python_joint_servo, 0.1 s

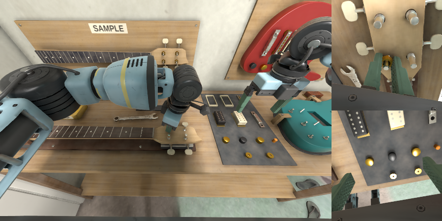R joints 130 58 -88 107 -80 100 50, 479 -309 1016, 0 0 -100, -1 -100 0, 110. L joints 121 6 -92 92 88 -97 154, 465 -13 927, 7 16 -98, -93 36 0, 16. Torso joints 393. Base. Camera 199 1 1297, 69 0 -72, 1 -100 0
right.servo_j([2.276, 1.020, -1.544, 1.870, -1.397, 1.740, 0.872])
right.gripper.move(0.110)
left.servo_j([2.112, 0.104, -1.608, 1.608, 1.544, -1.696, 2.696])
left.gripper.move(0.016)
torso.move(0.393)
base.move(0.000, 0.000, 0.000)

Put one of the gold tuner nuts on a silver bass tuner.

right.gripper.move(0.109)
left.servo_j([2.112, 0.116, -1.609, 1.644, 1.514, -1.677, 2.510])
left.gripper.move(0.000)
